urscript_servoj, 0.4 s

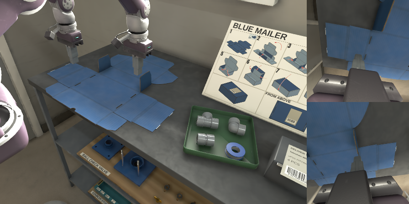R joints -9 53 11 68 0 47 8, 564 -111 104, 0 0 -100, 1 -100 0, 0. L joints -3 42 15 93 0 30 4, 485 164 88, 0 0 -100, 2 -100 0, 0. Torso joints 791. Base. Camera 27 -558 505, 65 45 -62, 59 -80 4
servoj([-0.1546, 0.9280, 0.1946, 1.1933, -0.0031, 0.8252, 0.1472]) # right
rq_move(255) # right
servoj([-0.0575, 0.7304, 0.2596, 1.6311, 0.0071, 0.5164, 0.0718]) # left
rq_move(255) # left
set_torso([0.791])
set_base([0.000, 0.000, 0.0000])

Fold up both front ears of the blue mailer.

servoj([-0.0832, 0.6848, 0.3744, 1.5447, -0.0074, 0.5447, 0.0806]) # right
servoj([0.0528, 0.6178, 0.4040, 1.8660, 0.0020, 0.2565, -0.0344]) # left
set_base([0.000, 0.000, 0.0001])
